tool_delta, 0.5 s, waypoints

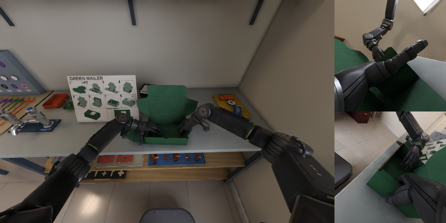R 116 566 379, 14 99 -1, -99 14 7, 18, tips 13 37 104, 18 67 105, 4 69 105, -10 67 101, -23 68 91. L -89 588 386, 45 89 0, -89 45 3, 62, tips 103 -15 37, 18 -89 104, 4 -90 105, -10 -90 102, -24 -87 86. Base. Head 0 45. Camera 595, 0 71 71, 100 0 0

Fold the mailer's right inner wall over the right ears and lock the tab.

R500501504496500500482t505535480i499479496m500489498r501492499l500496500 L502502506501500500501t500500500i500500500m500501500r500499500l501499500 B500500500
